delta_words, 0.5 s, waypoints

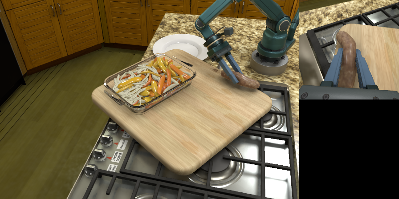R 283 672 882, 52 61 -60, -75 -1 -66, 27. Camera 770, -3 65 76, 100 5 0

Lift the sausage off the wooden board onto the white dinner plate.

R left 47 up 49 away 78 tipaway 1 cw 16 close 3
